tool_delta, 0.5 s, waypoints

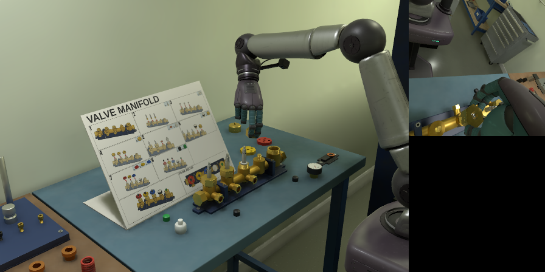R 130 462 1150, -3 100 3, 0 3 -100, 29, tips 15 23 124, 24 68 125, 6 67 125, -10 42 56, -22 42 51. Base. Camera 632, 0 38 92, 100 1 0

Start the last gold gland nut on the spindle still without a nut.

R475523515496502474485t503531489i497485496m499485494r500500500l501500500
